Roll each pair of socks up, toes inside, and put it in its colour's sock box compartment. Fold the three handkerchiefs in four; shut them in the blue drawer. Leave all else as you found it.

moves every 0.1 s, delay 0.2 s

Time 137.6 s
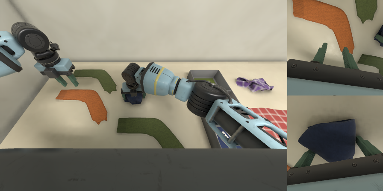C554 R486635344498600508600501509109e551572296 L415594332500600500600500498043e369542271 E500554

hold
hold
hold
hold
hold
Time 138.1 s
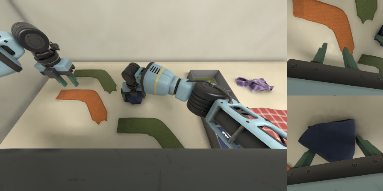C554 R486635344499600508600500509109e551572296 L415594332500600500600500498043e369542270 E500554

R501500500500500500495
hold
R500501500500499499489
R499501500
R498501501500500499490
R498501501
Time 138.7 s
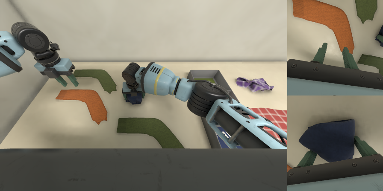C554 R486635344499600508600500509093e550572296 L415594332500600500600500498043e369542270 E500554

R499501501501500500490
R499501501501500500490
R499501501500500500490
R498501501500500499490
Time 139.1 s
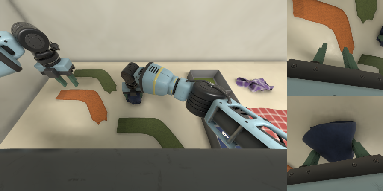C554 R486635344499600509600500509073e550572296 L415594332500600500600500498043e369542270 E500554

R498501501500500499490
R499501501500500500490
R500501502500500500493
hold
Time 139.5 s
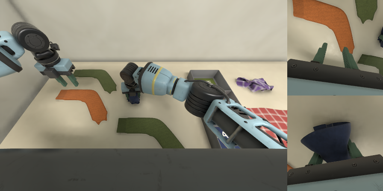C554 R485635344499600509600500509053e548571296 L415594332500600500600500498043e369542271 E500554

hold
R500501500
R500501500500500500494
hold
